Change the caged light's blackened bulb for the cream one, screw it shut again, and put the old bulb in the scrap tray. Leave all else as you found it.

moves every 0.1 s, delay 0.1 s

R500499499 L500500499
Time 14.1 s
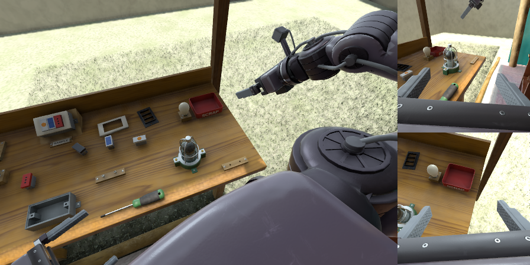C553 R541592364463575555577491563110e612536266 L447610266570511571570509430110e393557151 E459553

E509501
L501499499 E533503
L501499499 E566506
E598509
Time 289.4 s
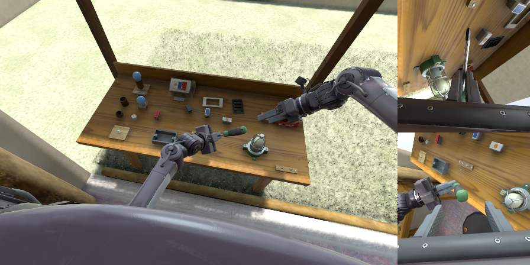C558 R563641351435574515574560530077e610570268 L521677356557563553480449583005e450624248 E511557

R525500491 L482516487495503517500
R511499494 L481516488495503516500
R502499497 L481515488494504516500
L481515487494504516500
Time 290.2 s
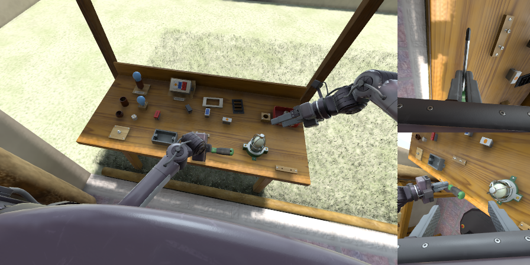C558 R573642348435574514574560530080e613568265 L506693345521592533515464592005e441623256 E511557

L493529495498501503500e506499507
L497527496e506499507
L498522498e505499507
L499515499e505499507
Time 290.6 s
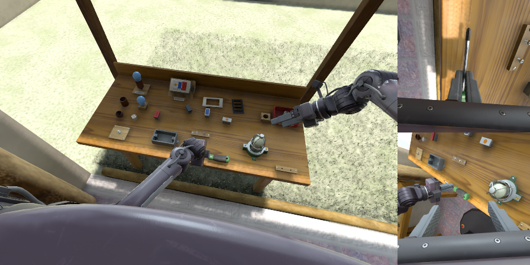C558 R573642348435574514574560530080e613568265 L504705344518593531517466593005e443623258 E511557

L499509500e505499506
L499504499
hold
hold
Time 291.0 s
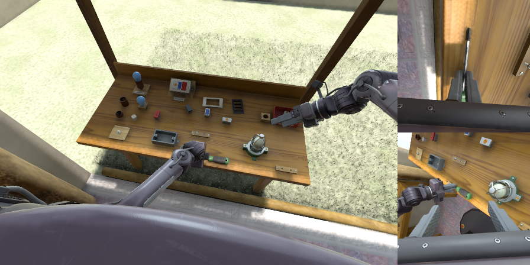C558 R573642348434574514574560530080e613568265 L504708344518593531517466593005e444623258 E511557

hold
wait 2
L499499500500500500510
hold
hold
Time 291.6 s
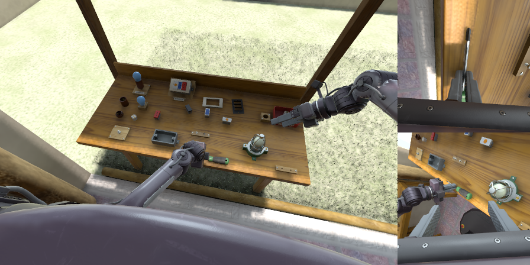C558 R573642348434574514574560530080e613568265 L504708344518593531517466593005e444623259 E511557

hold
hold
hold
hold
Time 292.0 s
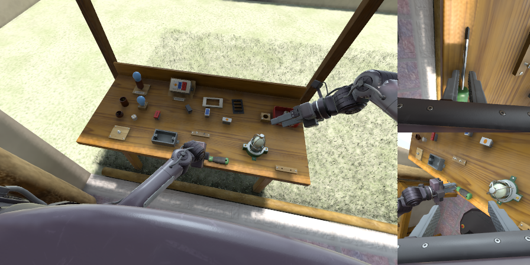C558 R573642348434574514574560530080e613568265 L504708344518593531517466593015e444623259 E511557

hold
L497488495
L495476491500501500540
L492466488501501500540
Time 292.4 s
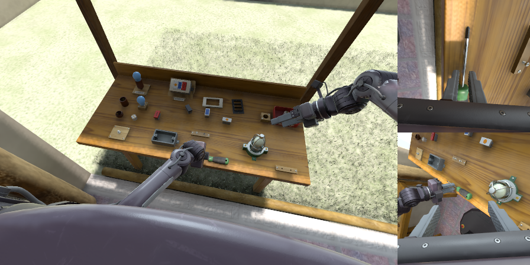C558 R573642348434574514574560530080e613568265 L503704343518593531517466593015e443623257 E511557

L491460488501500500540
L493454489500500500540
L495450491500500500540
L496449493500500500540
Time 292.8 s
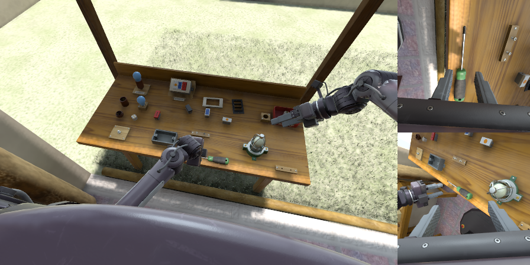C558 R573642348434574514574560530080e613568265 L501686338518593532517465592044e436624250 E511557

L496452493499500500529
L496461494
L497473496
L498486498
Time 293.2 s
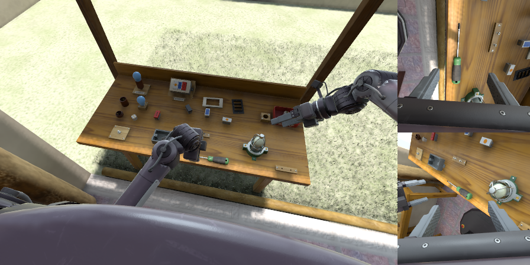C558 R573642348434574514574560530080e613568265 L499667336518593531517466592080e437624245 E511557

L499495499
hold
hold
hold
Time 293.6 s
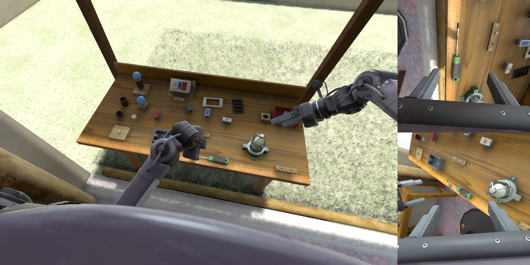C558 R573642348434574514574560530080e613568265 L499665335518593531517466592080e438624244 E511557

hold
hold
hold
hold
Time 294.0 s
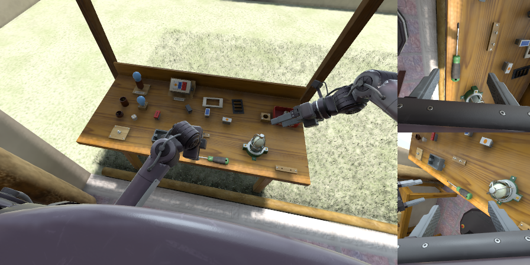C558 R573642348434574514574560530080e613568265 L499665335518593531517466592080e438624244 E511557

hold
hold
hold
hold
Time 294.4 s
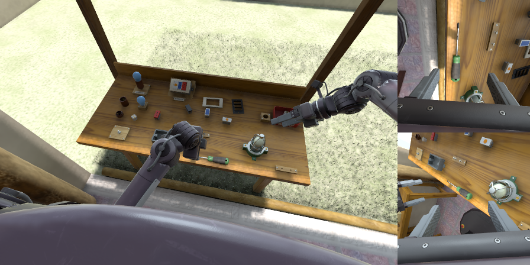C558 R573642348434574514574560530080e613568265 L499665335518593531517466592080e438624244 E511557

done
